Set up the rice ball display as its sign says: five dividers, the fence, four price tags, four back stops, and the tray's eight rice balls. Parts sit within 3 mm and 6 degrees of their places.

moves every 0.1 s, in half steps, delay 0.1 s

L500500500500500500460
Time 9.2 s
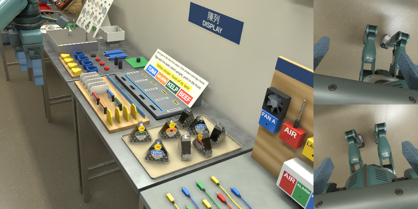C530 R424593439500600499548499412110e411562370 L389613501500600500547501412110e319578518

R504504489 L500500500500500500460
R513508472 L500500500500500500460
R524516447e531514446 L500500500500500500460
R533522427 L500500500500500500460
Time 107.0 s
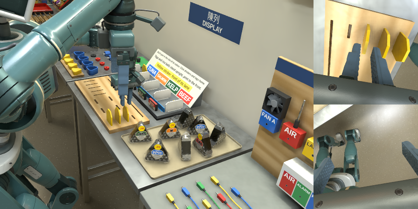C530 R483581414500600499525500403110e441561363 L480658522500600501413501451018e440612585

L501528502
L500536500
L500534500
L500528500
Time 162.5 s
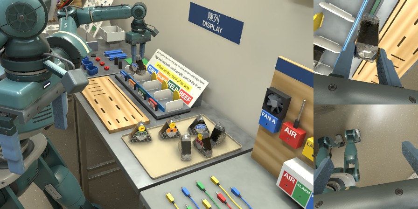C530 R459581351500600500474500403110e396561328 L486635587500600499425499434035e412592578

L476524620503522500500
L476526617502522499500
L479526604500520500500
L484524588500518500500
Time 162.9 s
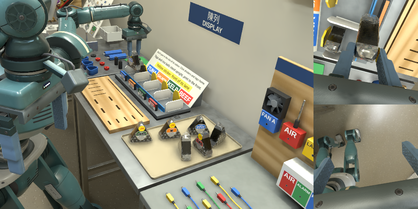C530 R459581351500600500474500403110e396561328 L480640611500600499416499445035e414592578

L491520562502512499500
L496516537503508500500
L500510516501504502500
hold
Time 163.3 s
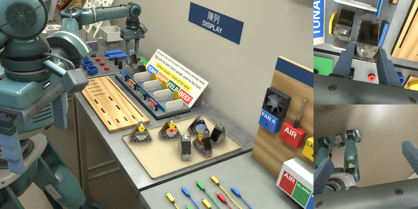C530 R459581351500600500474500403110e396561328 L479643621500600499413500451035e417593579

hold
hold
L503508500
L503520500
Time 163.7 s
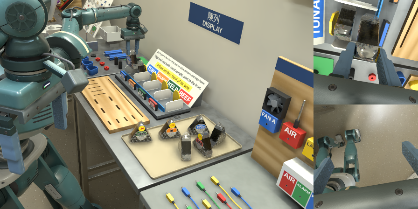C530 R459581351500600500474500403110e397561328 L479645621500600499413500451035e417594579

L503536500
L500548500
L500550500500502500500
L500544500e497514500
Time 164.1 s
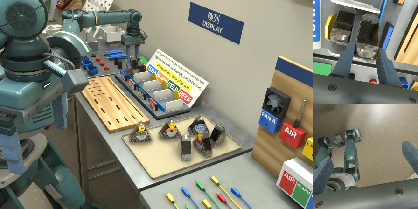C530 R459581351500600500474500403110e397561328 L479654621500600499412499452035e417595579

L502534499e497516500
L503526500
L501518502
L500510500
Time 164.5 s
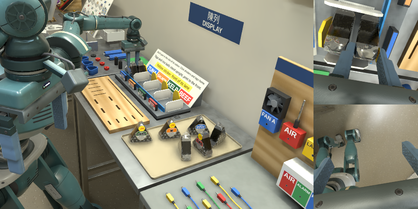C530 R459581351500600500474500403110e397561328 L480659621500600499412499452035e418598580

L500504500
hold
L500502500
hold
L500500500
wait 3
L500500500500500500503
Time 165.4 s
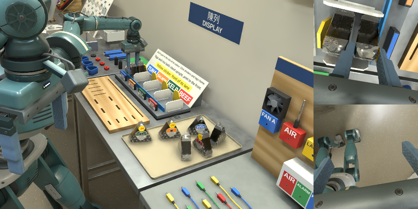C530 R459581351500600500474500403110e397561328 L480660621500600499412500452035e417598580

hold
hold
hold
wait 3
L500490500
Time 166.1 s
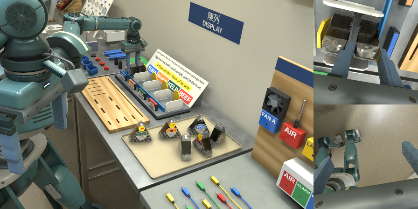C530 R459581351500600500474500403110e397561328 L480660621500600499412500452038e417598580

L497476500
L499462498
L501454494
L513460469500502500500
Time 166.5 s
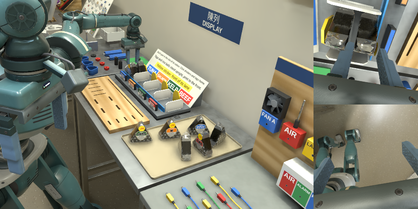C530 R459581351500600500474500403110e397561328 L479653620500600499412500452038e417596579

L525472436500504500500
L538484407500506500500
L546490391500508500512
L548496384499508498500
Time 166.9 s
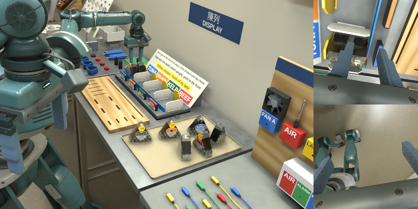C530 R459581351500600500474500403110e397561328 L486648603500600500410500456040e415595579

L548498381499508498500
L548500381498508501500e531508506
L548502381498508501500e548512508
L547504383498508501500e550514508
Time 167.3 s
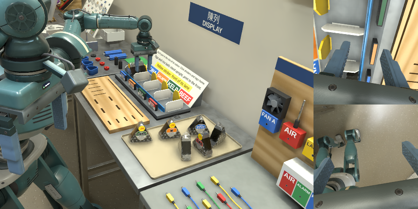C530 R459581351500600500474500403110e397562328 L496648578500600500408500461050e422596580

L547504383499508498500
L548504381499508498500
L549506383498508501500
L548506384498508501500
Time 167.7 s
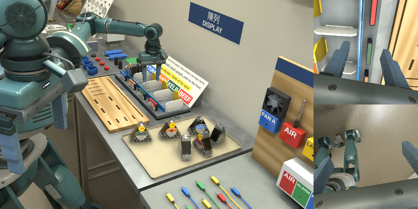C530 R459581351500600500474500403110e396561328 L506649553500600500406500466050e437598581

L547506383500508500500
L547506383499508498500
L547508383499508498500
L548508384499508498500
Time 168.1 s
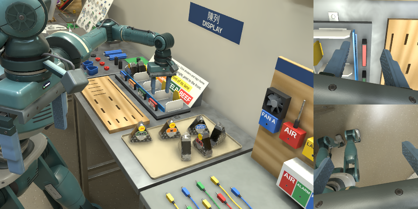C530 R459581351500600500474500403110e396561328 L516650528500600501404500472050e459604576

L548510384500508500500
L548510384500508500500e605524433
L547510383500508500500e599516425
L547510383499508498500
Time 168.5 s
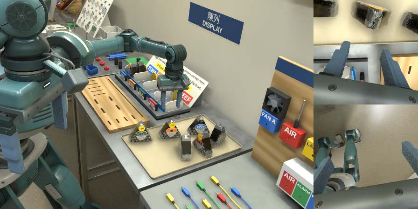C530 R459581351500600500474499403110e396561328 L526652503500600501403500477050e482609562

L546512385499508498500
L542512396500508500500
L537512409500506500500
L528512433499504498500
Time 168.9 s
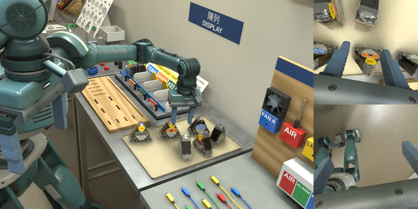C530 R459581351500600500474500403110e397561328 L535654481500600501402500483050e497612543

L517512458499504498500
L508508481
hold
L502500499
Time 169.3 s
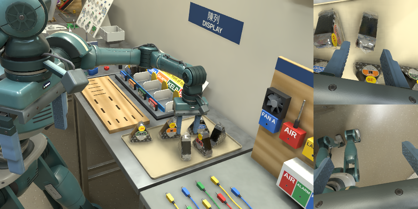C530 R459581351500600500474500403110e397561328 L538656475500600501401500484050e499613538

L500500500
L500500500498500501497
L500510500498502501500
L500520500500504500497
L500528500
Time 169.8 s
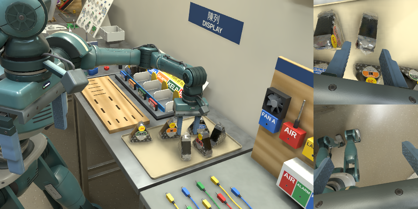C530 R459581351500600500474500403110e397561328 L538658475500600500401500486044e499614538

L500530500
L500526500
L500518500
hold
